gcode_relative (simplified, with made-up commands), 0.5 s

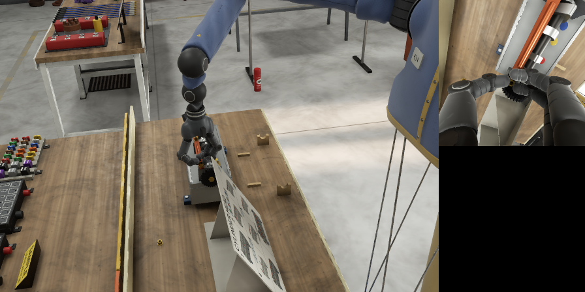R 754 -276 177, 1 -1 -100, -94 -35 0, 1, tips 0 -15 159, 15 5 157, -15 13 160. Base. Camera 873 1090 1081, -12 -84 -52, -98 17 -5

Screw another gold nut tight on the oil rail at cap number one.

G91 G1 X-6.7 Y1.5 Z-0.2 A0.8 B0.0 C-49.3 S0.0
